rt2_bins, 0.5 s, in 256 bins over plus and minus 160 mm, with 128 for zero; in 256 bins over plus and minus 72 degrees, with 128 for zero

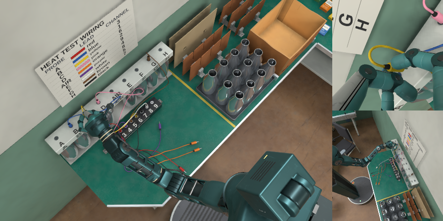R 746 -8 318, 89 -19 -41, -39 14 -91, 23, tips 0 29 104, 12 7 135, -14 8 138. Base. Camera 204 224 1505, 21 -33 -92, -84 -54 1

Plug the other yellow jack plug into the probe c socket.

0 158 116 123 126 124 130 241 128 128 128 128 128 128 128 128 128 128 128 128
